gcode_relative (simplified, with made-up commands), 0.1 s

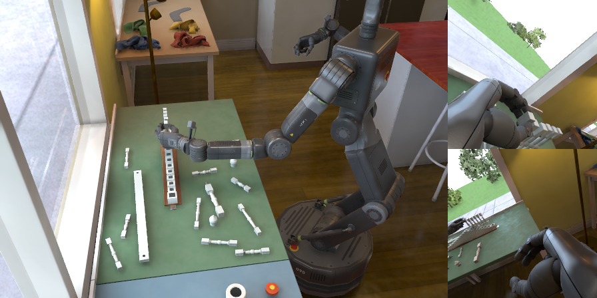R 372 -293 1077, -22 84 -50, 97 25 0, 24, tips 15 27 124, 24 66 125, 6 66 125, -10 40 66, -22 39 59. L 586 507 981, 73 -68 -9, -69 -73 -2, 10, tips 16 -36 123, 24 -62 125, 6 -61 125, -10 -43 56, -22 -42 51. Base. Camera -415 1511 1893, 46 -66 -59, -82 -58 0

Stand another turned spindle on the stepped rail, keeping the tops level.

T1 G91 G1 X0.0 Y0.0 Z0.0 A0.0 B0.0 C0.0 S24.4
T2 G91 G1 X-0.2 Y-0.1 Z-1.1 A0.0 B0.0 C0.0 S0.0
T2 M100 (thumb) 1.5 -4.8 -2.4
T2 M100 (index) -0.6 3.2 -1.6
T2 M100 (middle) -0.6 3.0 -2.2
